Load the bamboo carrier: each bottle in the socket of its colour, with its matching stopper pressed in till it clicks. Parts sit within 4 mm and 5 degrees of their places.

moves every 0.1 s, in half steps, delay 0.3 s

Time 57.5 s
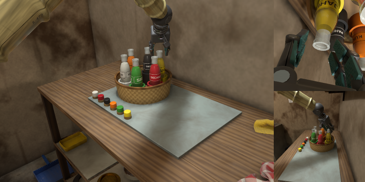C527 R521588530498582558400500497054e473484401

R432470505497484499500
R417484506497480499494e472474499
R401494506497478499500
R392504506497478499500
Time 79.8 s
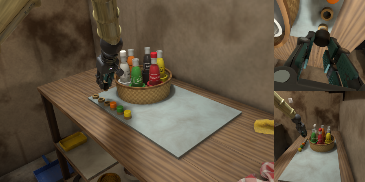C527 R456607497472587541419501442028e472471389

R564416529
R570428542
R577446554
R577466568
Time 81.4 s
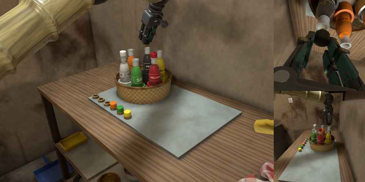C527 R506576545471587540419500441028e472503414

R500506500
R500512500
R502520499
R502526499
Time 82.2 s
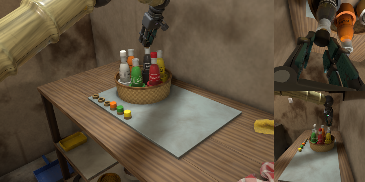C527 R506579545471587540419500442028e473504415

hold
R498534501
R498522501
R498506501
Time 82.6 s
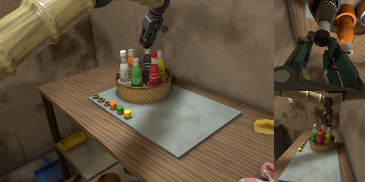C527 R506581545472587541419501442028e474505415

R498498501
R498492501
R497490499
hold
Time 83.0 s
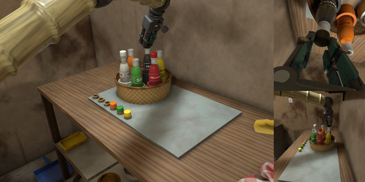C527 R506581545471587541419501442028e474505414

hold
hold
R500502500
R500508500500500500520
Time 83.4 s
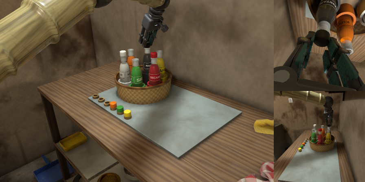C527 R506580545471587540419500442028e473504415

hold
hold
hold
hold
hold
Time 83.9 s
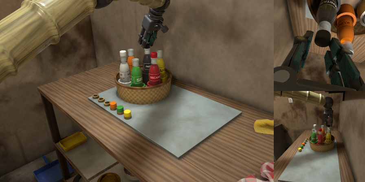C527 R506581545471587540419500442046e473505415

R499472498
R495446496
R485444481
R470458462
R460474442
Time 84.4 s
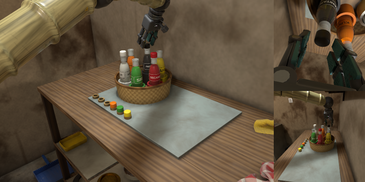C527 R506579545471587540419500442048e473504414

R451482431
R444492421
R441502416
R439512412
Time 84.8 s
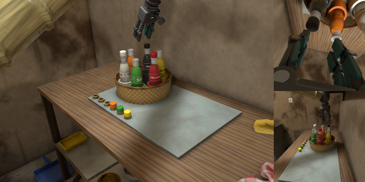C527 R500570538472587541419500442048e472490406

R439520412e493438436
R440532414e495450444
R442544418e499464451
R451558426e507482462
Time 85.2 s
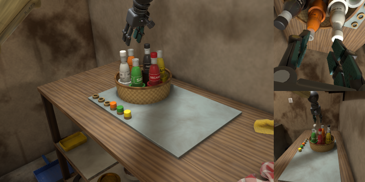C527 R488570520472587541419501442048e472472390

R458570434e514496475
R465584444e521510489
R472592452e527522499
R476598459e530532509
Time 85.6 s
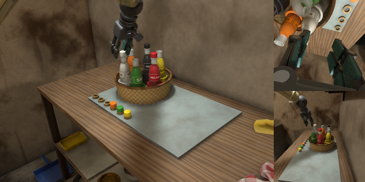C527 R475579502472587541419501442048e472463379

R481600465e533540514
R484596470e533546519
R488588477e530546518
R490576481e526542518
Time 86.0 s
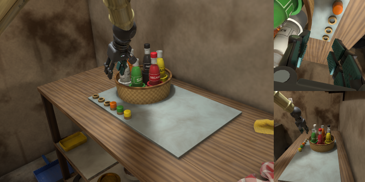C527 R469598491471587541419500442048e477468378

R491560487e521536514
R494532494e511520508
Re502506504
hold
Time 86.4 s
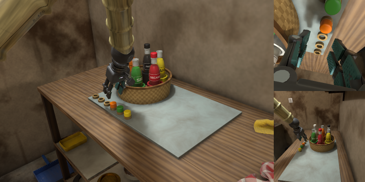C527 R466618485471587540419500441048e484477382

R500500500
hold
hold
R495510503
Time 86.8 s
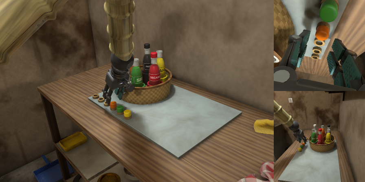C527 R465622484471587540419500441048e485480383

R492522506
R492528511
R493526513
R493516508
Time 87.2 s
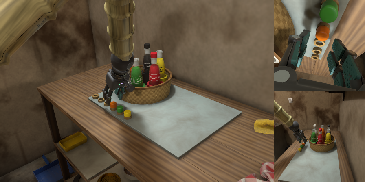C527 R465623484471587540419500441048e486481384

R495508503
hold
R500500500
R500500500500500500460
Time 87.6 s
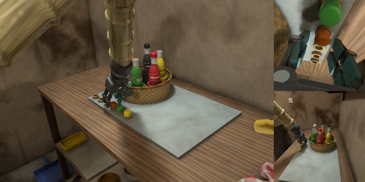C527 R463628487471587540419500441048e486485387

R500500500500500500460
R500500500500500500460
R500500500500500500468
hold
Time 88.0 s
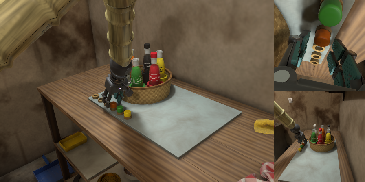C527 R463629487471587540419500441042e486485387

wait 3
R500476500
R500450500
R497420499e472442474
R496404505e463434470
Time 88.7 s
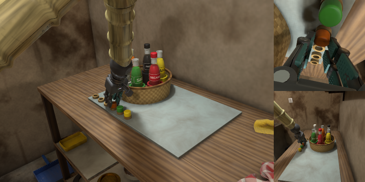C527 R463629487471587540419500441028e486485387

R491398525e455438483
R486406551e450452504
R482414571e446466522
R479422579501500502500e448478530
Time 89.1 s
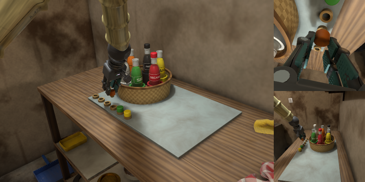C527 R463611487471587541419500442028e481474382

R484428584e453488535
R490434587e460498540
R503438594
R516446593
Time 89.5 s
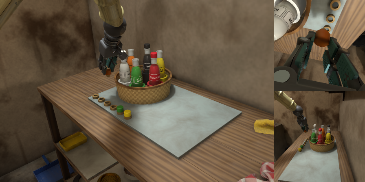C527 R459592503471587540419500442028e469466386

R539458590
R563468584
R581480575
R586488563
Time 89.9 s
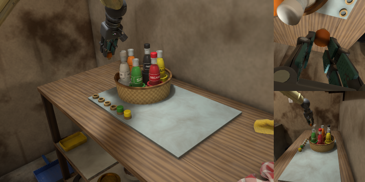C527 R461580523470587540419499441028e462468395

R577494547
R564496534
R536498517
R512500505
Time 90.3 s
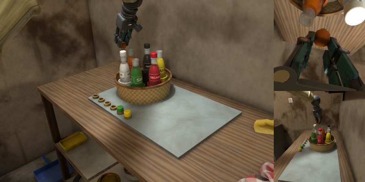C527 R478576538470587540419499441028e465481405

hold
hold
R499504498
R497512499
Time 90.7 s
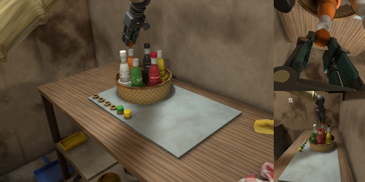C527 R485575541471586541419500442028e467487409

R498520501
R500526500
R500530500
R500530500
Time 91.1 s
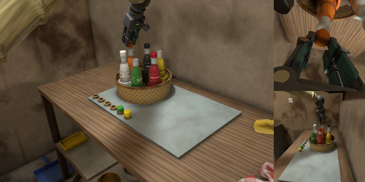C527 R485577541471587541419500442028e467488409

R499528498
R498534501
R498536501
R498534501
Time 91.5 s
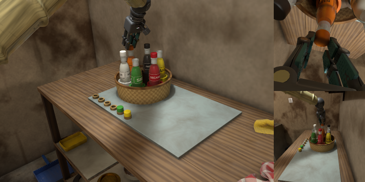C527 R485581541471586541419501442028e468490410

R498522501
R498508501
R498498501
R498492501
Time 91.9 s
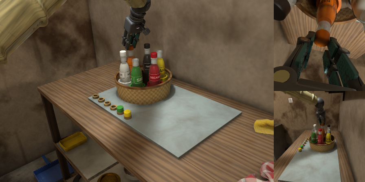C527 R485581541471586542419501442028e469490409

R497490499
hold
hold
hold
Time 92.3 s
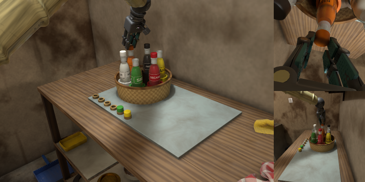C527 R485580541471587541419500442028e468489409

R500502500
R500508500500500500520
hold
hold
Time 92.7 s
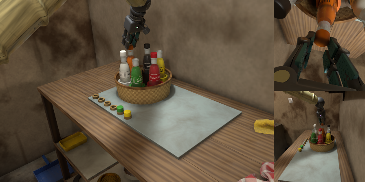C527 R485580541471587541419500442028e468489409

hold
hold
hold
R497472499e487484498
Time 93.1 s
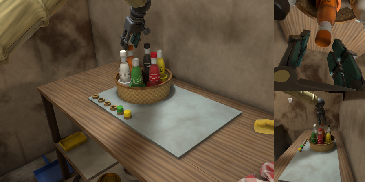C527 R485581541471587541419500442048e468490410

R497446495
R492444477
R488462452
R484482429
R479494414
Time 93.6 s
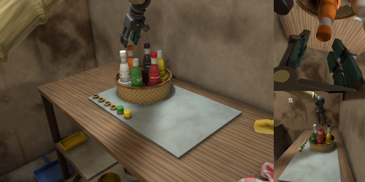C527 R485575541471587541419500442048e466486409

R475508402
R474520396
R476534397
R480544399
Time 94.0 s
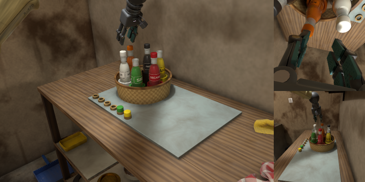C527 R481570527471586541419500442048e468474396

R482558407
R484572415
R490584426e526508477
R495590435e529520487
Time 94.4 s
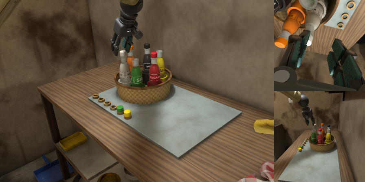C527 R476577505471586541419500442048e472464380

R497594443e538530491
R498596446e543540495
R501592452e542542498
R500588457e539544502
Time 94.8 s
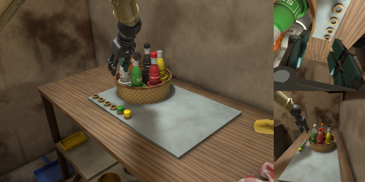C527 R474594488471586541419500442048e478466374

R501572468e533540503
R500558475e524532503
R501532486e513518502
Re504506503
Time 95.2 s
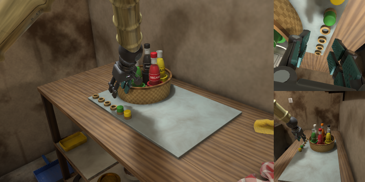C527 R474614478470586541419500442048e488475373

R498498501
hold
hold
hold
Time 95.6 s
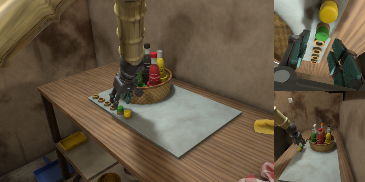C527 R474622474470586541419500442048e491480373

R496510505
R491522509
R491528512
R492526511
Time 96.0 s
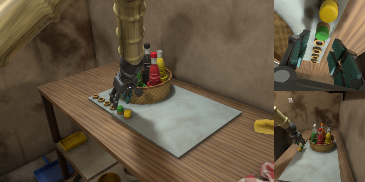C527 R474622474471586541419500442048e491480374

R494518506
R497508504
hold
hold
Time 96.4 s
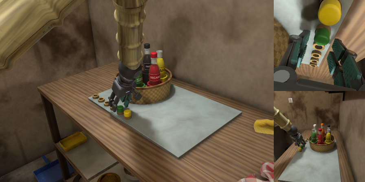C527 R472628477470586541419500441048e492484377

R500500500500500500460
R499500498500500500460
R499500498500500500460
R500498500500500500468
hold
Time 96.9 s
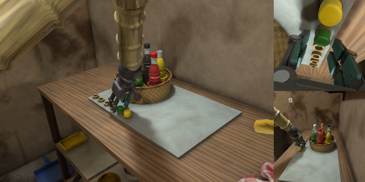C527 R472629477470586541419500442048e492485378

hold
hold
R500478500
R500450500
R497420499
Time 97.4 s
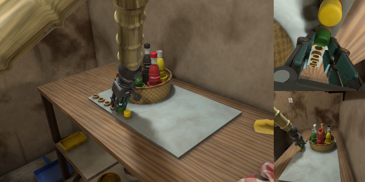C527 R472629477470586541419500442028e492484378

R498402501
R508394514
R516398525
R525400539
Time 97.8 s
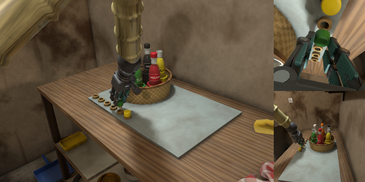C527 R472619477470586541419500442028e489478374

R532402546
R537410553
R540418558e474486519
R543432563e479498529
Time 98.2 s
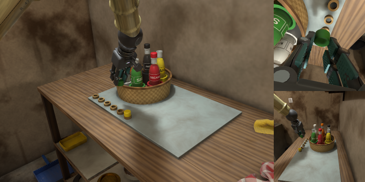C527 R475596482470586541419500442028e481466369

R541450564e490512533
R539474561e501524536
R535492552e506528536
R522502532e505520522
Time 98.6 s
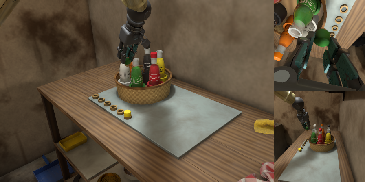C527 R484578494470587540419499441028e476463373

Re501506506
hold
hold
R500504500
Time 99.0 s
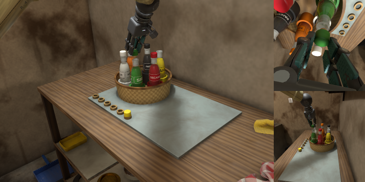C527 R491575505470587540419499441028e476468380

R500512500
R499520498
R499526498
R500528500
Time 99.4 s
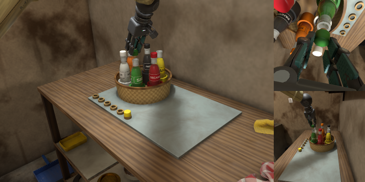C527 R491575505470586541419500442028e476468380

R500528500
R500528500
R498534501
hold
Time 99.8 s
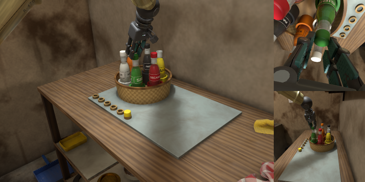C527 R491580504470586541419500442028e478470381

hold
R498520501498500501500
R498506501
R498496501
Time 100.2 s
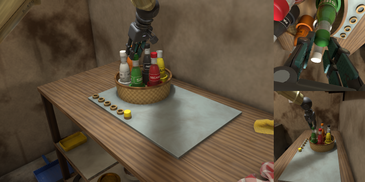C527 R491581504471586541419501442028e478471381

R498490501
R497488499
R500490500
hold
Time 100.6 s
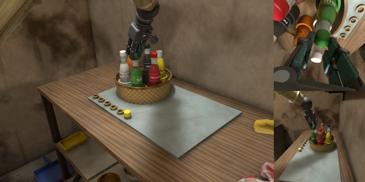C527 R491581504471586541419500442028e478470381

hold
R499502498
R497508499500500500520
hold
